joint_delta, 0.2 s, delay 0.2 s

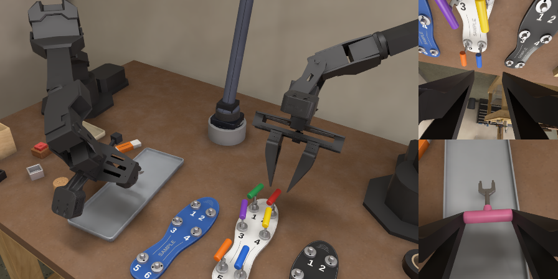R joints 46 46 56 25 102 45, 327 -75 62, -57 1 -82, -1 100 1, 44. L joints 67 -15 130 -44 55 94, 289 235 146, 63 -2 -77, -4 100 -6, 28. Camera 783 356 564, -74 -38 -56, -47 88 1

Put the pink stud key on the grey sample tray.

R493517503514498497490
